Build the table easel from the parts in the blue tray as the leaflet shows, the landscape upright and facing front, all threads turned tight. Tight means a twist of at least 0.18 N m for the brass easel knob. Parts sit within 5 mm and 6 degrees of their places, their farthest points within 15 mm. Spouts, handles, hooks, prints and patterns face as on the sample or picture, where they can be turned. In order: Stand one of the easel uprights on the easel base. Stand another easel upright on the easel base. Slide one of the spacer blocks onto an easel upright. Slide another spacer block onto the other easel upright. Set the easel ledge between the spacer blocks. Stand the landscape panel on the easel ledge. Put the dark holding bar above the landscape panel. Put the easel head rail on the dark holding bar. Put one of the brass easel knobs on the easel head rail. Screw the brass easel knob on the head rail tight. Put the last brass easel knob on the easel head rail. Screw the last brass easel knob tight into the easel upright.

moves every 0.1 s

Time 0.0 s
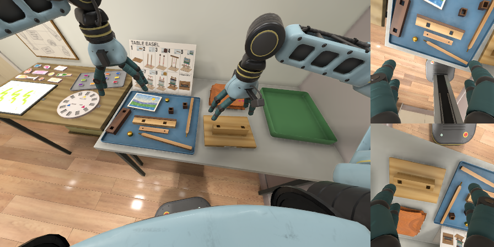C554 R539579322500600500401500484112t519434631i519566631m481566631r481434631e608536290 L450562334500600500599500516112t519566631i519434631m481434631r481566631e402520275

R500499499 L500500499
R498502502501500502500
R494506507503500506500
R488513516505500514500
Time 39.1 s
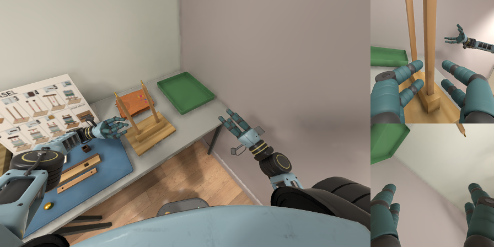C554 R544595329446486583446430453112t519434631i519566631m481566631r481434631e584600207 L423624337598492520519481404029t518523631i519478631m481477631r481524631e402584273

L487501467
L494499468
L500499474
L503499484
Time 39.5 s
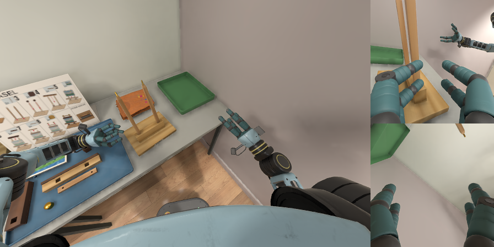C554 R544595329446486583446430452112t519434631i519566631m481566631r481434631e584600208 L421624327597491521519481404029t518523631i519478631m481477631r481523631e390576266

hold
hold
hold
L500499499
B500500501
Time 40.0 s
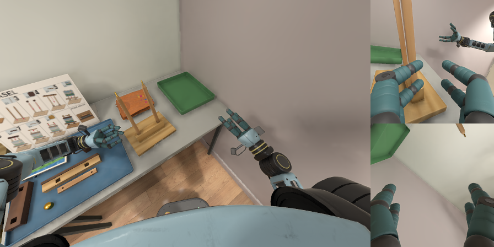C554 R544595329446486583446430453112t519434631i519566631m481566631r481434631e584600208 L421624326598492520518481404029t518523631i519478631m481477631r481523631e389575264

B503497508
B508492523
B513486539
B518482552
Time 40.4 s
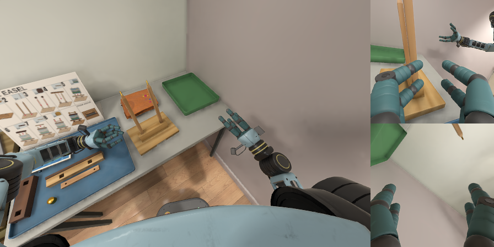C554 R544595330446486583446430452112t519434631i519566631m481566631r481434631e585600208 L421624327598491520518481403029t518523631i519478631m481477631r481523631e389575265

B522479562
B525477569
B525476571
B524477569
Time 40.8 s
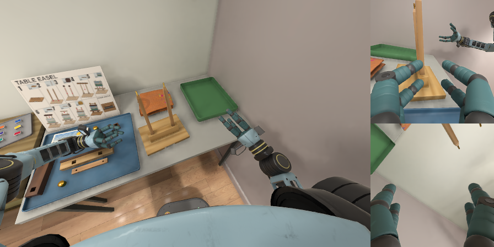C554 R544595329446486583446430453112t519434631i519566631m481566631r481434631e584600208 L421624326598492520518481404029t518523631i519478631m481477631r481523631e388575264

B521479562
B518482552
B513487538
B508492522
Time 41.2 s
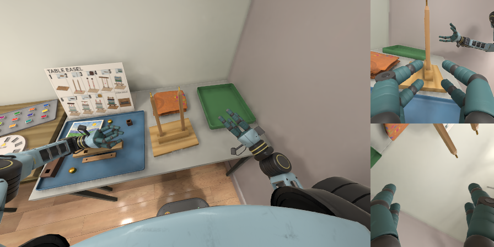C554 R544595329446486583446430453112t519434631i519566631m481566631r481434631e584600207 L421624326598492520518481404029t518523631i519478631m481477631r481523631e388575264

hold
hold
hold
hold
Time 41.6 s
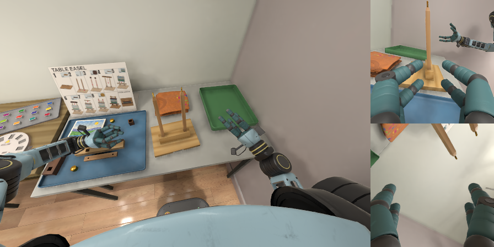C554 R544595329446485583446430452112t519434631i519566631m481566631r481434631e584600208 L421624326598492520518481404029t518523631i519478631m481477631r481523631e388575264

hold
L501497504498497498500t500503500i500496500m500496500r500503500
L500493509496492495500t500505500i500494500m500494500r500505500
L499487517492485490500m500495500
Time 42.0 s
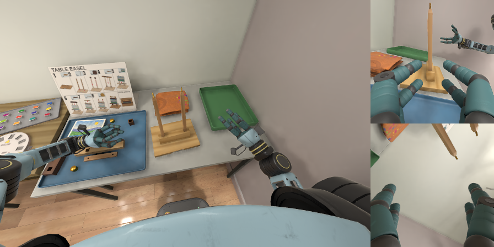C554 R544595329446486583446430453112t519434631i519566631m481566631r481434631e584600207 L421623328597490524521479405034t518526631i519475631m481475631r481526631e388575263

L498482525489480485500
L497478532486476480500
L497476537485474476500
L498477538484474473500
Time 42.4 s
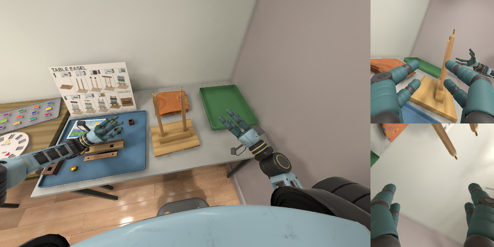C554 R544595329446486583446430453112t519434631i519566631m481566631r481434631e584600208 L420616339583476550538459417040t518528631i519472631m481472631r481528631e385574259

L497479538484475471500
L498484536483477470500
L498488534483478468500
L499495530482480466500
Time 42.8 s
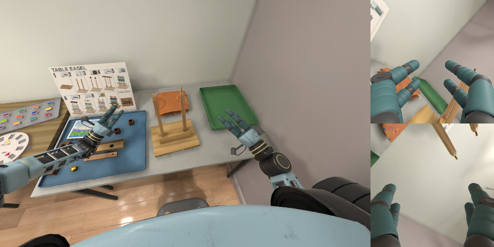C554 R544595329446486583446430453112t519434631i519566631m481566631r481434631e584600208 L418610353554464576538430440040t518528631i519472631m481472631r481528631e384575257

L500501527481481465500
L502508524481482463500
L503513521480483462500e509512505
L504517518480484462500
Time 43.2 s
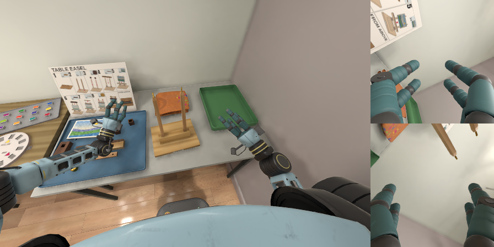C554 R544595329446486583446430453112t519434631i519566631m481566631r481434631e584600208 L418611362520467592512407464040t518528631i519472631m481472631r481528631e386579257

L504520516480484461500
L505523513480484461500
L505524510481484460500
L504524508482484461500
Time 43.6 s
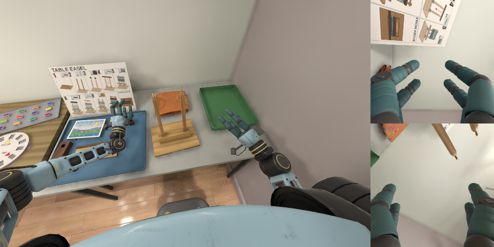C554 R544595329446486583446430453112t519434631i519566631m481566631r481434631e584600208 L418619368491488599472405486040t518528631i519472631m481472631r481528631e390584259

L504524507482483461500
L502521506483482460500e510505509
L501519505483482460500e508502510
L499516503484481460500e507500510
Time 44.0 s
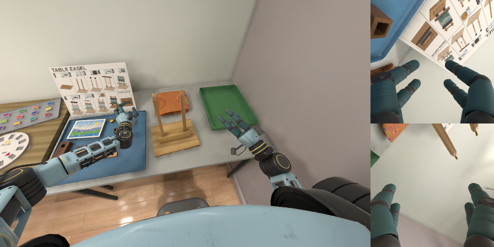C554 R544595329446486583446430453112t519434631i519566631m481566631r481434631e584600208 L418628370472517594432427493040t518528631i519472631m481472631r481528631e393586262

L497514502484480460500
L496511501485479460500
L495510500486479460500
L495509498487479462500
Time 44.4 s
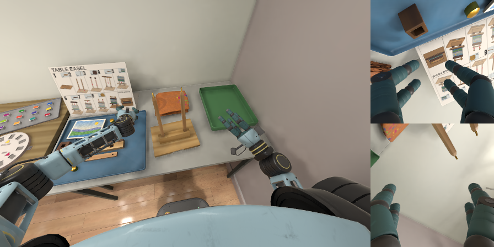C554 R544595329446486583446430453112t519434631i519566631m481566631r481434631e584600207 L416633371466549580408465483040t518528631i519472631m481472631r481528631e395586264

L495508496488480464500
L496506496490483472500
L496504496493488480500
L498502498496493489500
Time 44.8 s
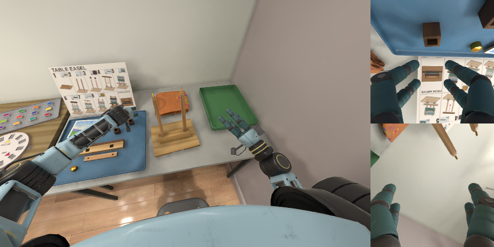C554 R544595329446486583446430453112t519434631i519566631m481566631r481434631e584600207 L415636370473570566406496465040t518528631i519472631m481472631r481528631e396586266

L499501498
hold
hold
L500503499
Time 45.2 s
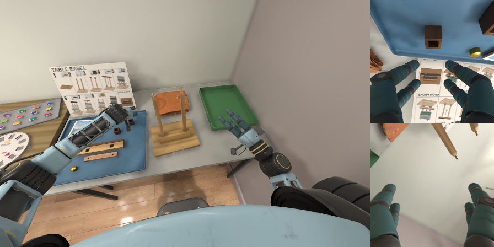C554 R544595329446486583446430453112t519434631i519566631m481566631r481434631e584600207 L415637369474572564407500463040t518528631i519472631m481472631r481528631e396585266

L500506499
L500513498500501500500
L500518497
L500521497501501500500
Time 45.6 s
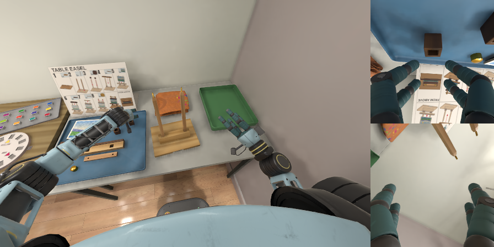C554 R544595329446486583446430453112t519434631i519566631m481566631r481434631e584600207 L415642369474572564407499464040t518528631i519472631m481472631r481528631e397587266

L500521498501501500500
L500518498
L500513499
L500508499
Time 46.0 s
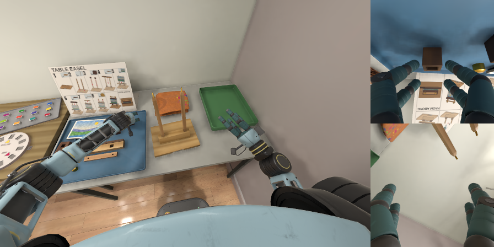C554 R544595329446486583446430453112t519434631i519566631m481566631r481434631e584600207 L415648369475572565407500464040t518528631i519472631m481472631r481528631e399589265

L500505499
hold
hold
hold
Lt500494500i500505500m500506500r500493500
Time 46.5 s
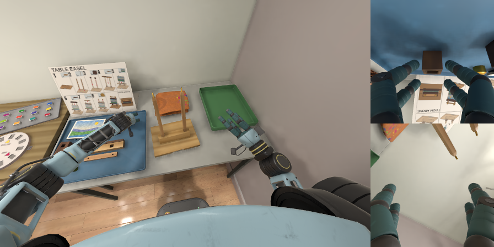C554 R544595329446486583446430453112t519434631i519566631m481566631r481434631e584600207 L415649369475572565407500464040t518528631i519472631m481472631r481528631e399590265

Lt500497500i500504500m500504500r500495499
Lt500487496i500520494m500520494r500479493
Lt500495500i500504500m500505500r500494500
Lt500499501i500499501m500503501r500498501
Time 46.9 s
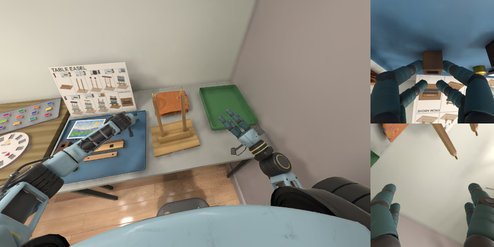C554 R544595329446486583446430453112t519434631i519566631m481566631r481434631e584600207 L415649369475572565407500464026t518521631i519479630m481483629r481515629e399590265

Lt500496499i500507499m500503500r500497500
Lt500484493i500527488m500523489r500478489
Lt500474486i500540475m500537476r500464476
Lt500473486i500541474m500531478r500469478
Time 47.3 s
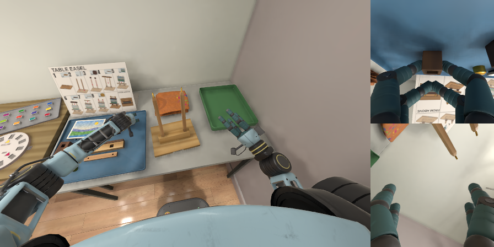C554 R544595329446486583446430453112t519434631i519566631m481566631r481434631e584600207 L415649369475572565407500464021t518518629i519481630m481495625r481505625e399589265

Lt500473487m500525483r500475483
Lt500474488i500540476m500524484r500476484
Lt500475489i500539477m500524485r500477485
Lt500476489m500523485r500477485
Li500538478m500522485r500478485
Lt500477490i500536480m500521487r500479487
L500496499
L501492499t500478491i500535481m500520488
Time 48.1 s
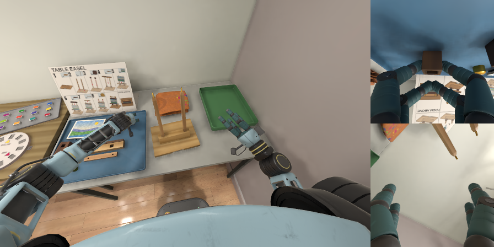C554 R544595329446486583446430453112t519434631i519566631m481566631r481434631e584600207 L415649369475572565407500464021t518519629i519481630m481495626r481505626e399589265

L503483500500500499500r500480488
L507473502500500497500t500479491i500534482m500519488r500481488
L515461506500499493500e495487508
L524452511501498490500t500479492i500533483m500518489r500482489
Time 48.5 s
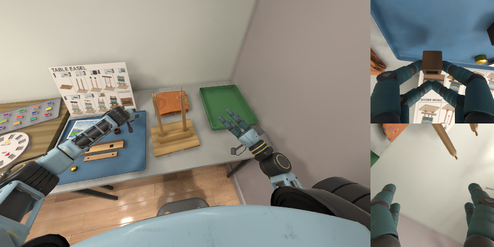C554 R544595329446486583446430453112t519434631i519566631m481566631r481434631e584600207 L418639370478573565407505464022t518519630i519481630m481495626r481505626e397587266

L534448518502497488500
L540446524502496487500t501480492
L542445528503495487500i500532484m500517490r500483490
L542444530502494488500
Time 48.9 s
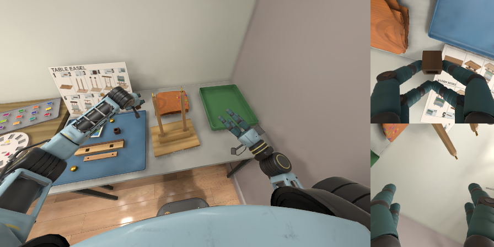C554 R544595329446486583446430453112t519434631i519566631m481566631r481434631e584600207 L432620379486574566411520459022t519519630i519481630m481495626r481505626e402582274

L541443529501493489500t500481493i500531485m500516491r500484491
L542441527500492489500
L544441520498492491500t499482493i500530485m500515491r500485491
L546441513495493493500i500530486
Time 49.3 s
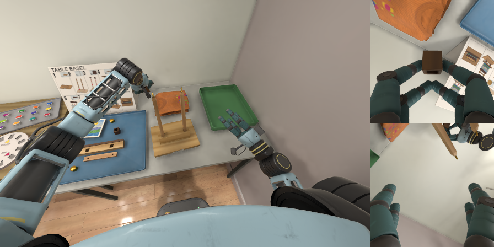C554 R544595329446486583446430453112t519434631i519566631m481566631r481434631e584600207 L447600388489576564418530451022t518519630i519481630m481494626r481505626e415575285

L549443502493495496500t500482493i500529486m500514492r500486492
L552445493493498498500
L554449483494502502500
L554453476494506505500
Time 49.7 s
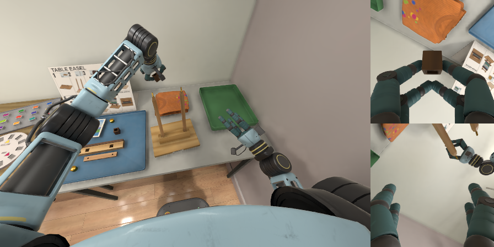C554 R544595329446486583446430453112t519434631i519566631m481566631r481434631e584600207 L465581385489582557419526447022t519519630i519481630m481494626r481505626e429562293

L554458469495510508500e527472507
L554463463495514510500t500483494i500528487m500513493r500487493
L551471458495516512500
L547479456494517513500
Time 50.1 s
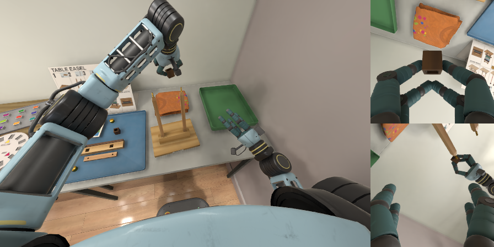C554 R544595329446485583446430453112t519434631i519566631m481566631r481434631e584600207 L484569372488583554409512460022t519519630i519481630m481494627r481505626e438554295

L538492460495515512500
L528502467495512509500
L516509478496508506500t500484494
L507510488
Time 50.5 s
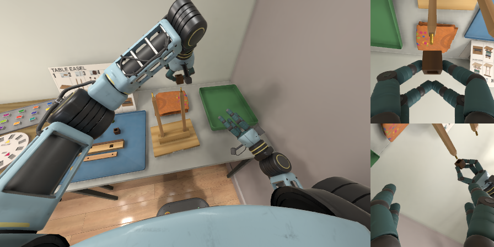C554 R544595329446485583446430453112t519434631i519566631m481566631r481434631e584600207 L493569362486585551404500472022t519519630i519481630m481494627r481505626e442553295

L501507495
hold
L499501498
hold
hold
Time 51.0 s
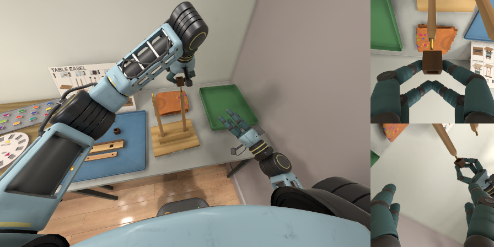C554 R544595329446486583446430453112t519434631i519566631m481566631r481434631e584600207 L494571361486585551404500473022t519519630i519481630m481494627r481505626e442554295

hold
hold
L498499499
L497500499
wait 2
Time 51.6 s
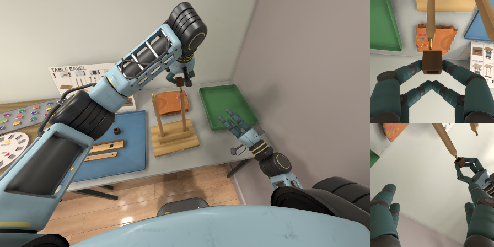C554 R544595329446486583446430453112t519434631i519566631m481566631r481434631e584600207 L493571361486585551404500473022t519519630i519481630m481494627r481505626e442555295

hold
L500500498
L501502497501501500500
L502506496
L503510495502501500500
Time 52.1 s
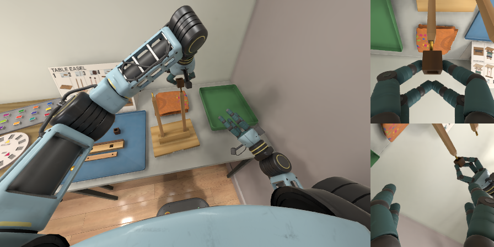C554 R544595329446486583446430453112t519434631i519566631m481566631r481434631e584600207 L494572361486585552404500474022t519519630i519481630m481494627r481505626e442555295

L502513495
L502515494
L501517495
L500518495
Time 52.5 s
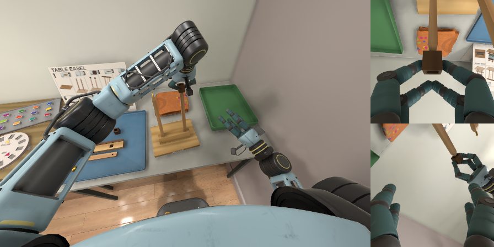C554 R544595329446486583446430453112t519434631i519566631m481566631r481434631e584600207 L495578359486584553403500474022t519519630i519481630m481494627r481505626e441559295

L500520495
L500522494
L501528493
L501535491
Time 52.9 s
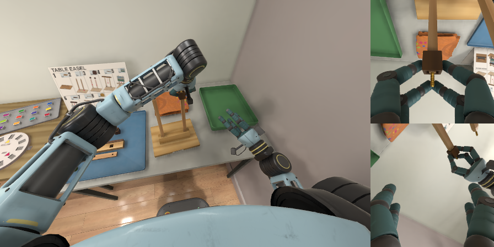C554 R544595329446486583446430453112t519434631i519566631m481566631r481434631e584600207 L495587358486584553403500474022t519519630i519481630m481494627r481505626e439564294

L502543490
L502548489
L502550488
L503551488500501499500
